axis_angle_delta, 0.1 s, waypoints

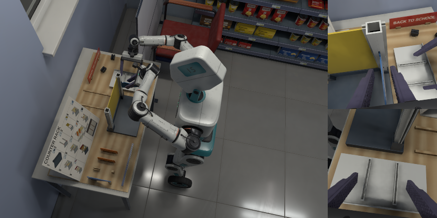R 503 -265 95, -1 50 -87, 100 1 0, 114. L 474 -126 226, 57 1 -82, 2 -100 0, 38. Base. Camera 176 748 1792, 3 -43 -90, -98 -20 7

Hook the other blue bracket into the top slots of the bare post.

right position: 0.0 0.0 0.0; rotation: 0.89 0.17 -0.43 0.6
left position: -1.1 0.4 4.5; rotation: 0.59 -0.72 -0.37 0.3
base: 0.0 0.0 0.0
